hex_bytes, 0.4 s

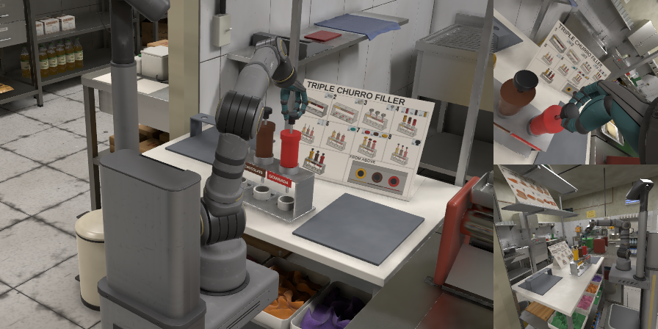R 141 601 1666, 0 100 1, 73 0 68, 27, tips 13 19 104, 21 58 105, 6 59 105. Base. Camera 890, 1 41 91, 100 -3 0

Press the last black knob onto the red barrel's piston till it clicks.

80380080D8178087FFD92800800800800800800800800800800800800
